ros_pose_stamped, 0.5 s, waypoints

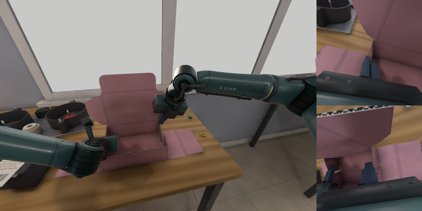R 485 -108 913, 33 24 -91, 1 -97 -25, 0. L 495 114 848, 83 4 -55, 5 -100 0, 2. Base. Head -12 30. Camera 115 -19 1203, 85 -18 -50, -21 -98 0
right_pose: {position: {x: 0.4850, y: -0.1081, z: 0.9132}, orientation: {x: -0.978, y: 0.017, z: -0.166, w: 0.125}}
right_gripper: {position: 0.0000}
left_pose: {position: {x: 0.4945, y: 0.1137, z: 0.8480}, orientation: {x: -0.881, y: -0.020, z: -0.472, w: 0.011}}
left_gripper: {position: 0.0022}
base: {forward: 0.0000, left: 0.0000, turn_left: 0.000}
head: {pan: -0.207, tilt: 0.524}

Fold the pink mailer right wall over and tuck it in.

right_pose: {position: {x: 0.4747, y: -0.2169, z: 0.9083}, orientation: {x: -0.970, y: 0.023, z: -0.094, w: 0.222}}
left_pose: {position: {x: 0.4960, y: 0.1157, z: 0.8356}, orientation: {x: -0.884, y: -0.027, z: -0.467, w: -0.002}}
left_gripper: {position: 0.0000}
base: {forward: -0.0001, left: 0.0002, turn_left: 0.000}
